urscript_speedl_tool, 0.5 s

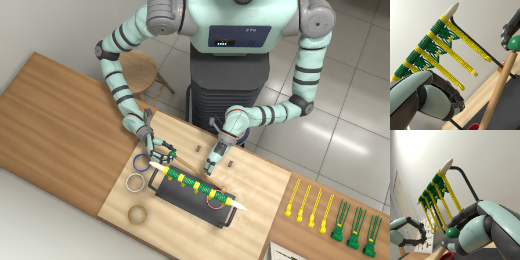R -84 957 217, 95 7 -29, -25 -38 -89, 18, tips 13 24 104, 18 53 105, 3 56 105. L 44 957 159, -25 83 -50, 39 56 73, 0, tips 14 -36 102, 17 -44 103, 4 -45 104. Base. Camera 1895, 0 95 30, 100 0 0

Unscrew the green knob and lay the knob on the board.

speedl(in_tool([-0.001, -0.004, -0.001, 0.01, -0.37, -2.06]), a=5) # right
rq_move(249) # right
set_thumb([0.000, 0.000, 0.000]) # right
set_index([0.000, -0.002, -0.001]) # right
set_middle([0.001, -0.002, -0.001]) # right
speedl(in_tool([0.000, 0.001, 0.000, 0.00, -0.01, 0.01]), a=5) # left
rq_move(255) # left
set_thumb([0.000, 0.000, 0.000]) # left
set_index([0.000, 0.000, 0.000]) # left
set_middle([0.000, 0.000, 0.000]) # left
set_base([0.000, 0.000, 0.000])
